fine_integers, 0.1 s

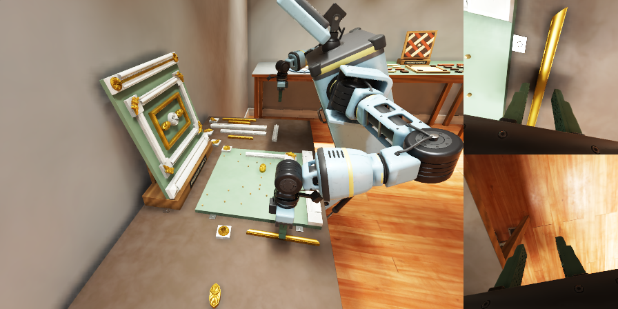R 299 -452 98, 1 0 -100, 3 -100 0, 44. L 253 593 43, 0 0 -100, 2 100 0, 34. Base. Camera 285 1068 623, 20 -82 -54, -98 -21 -5
29914,-45183,9791,-31387,-434,-82,4423,25264,59312,4305,-335,-31372,46,3397,0,0,0

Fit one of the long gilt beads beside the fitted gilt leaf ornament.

29919,-45183,9769,-31388,-431,-76,4423,25262,59279,3493,-305,-31413,-3,3397,-17,15,0
